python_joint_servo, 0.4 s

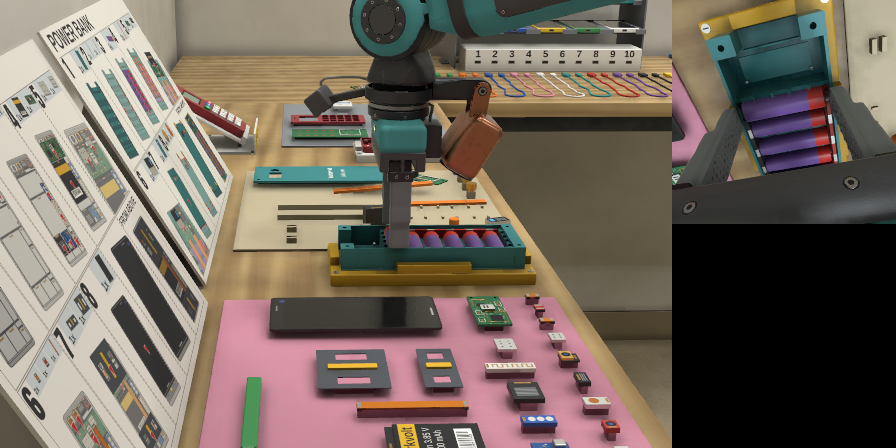R joints 16 11 95 0 73 150, 736 -195 873, 0 0 -100, 23 -97 0, 71. Camera 605 818 1208, 18 -93 -31, -98 -19 1
arm.servo_j([0.281, 0.199, 1.663, 0.000, 1.277, 2.625])
arm.gripper.move(0.071)

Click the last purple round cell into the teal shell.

arm.servo_j([0.283, 0.194, 1.661, 0.000, 1.283, 2.623])
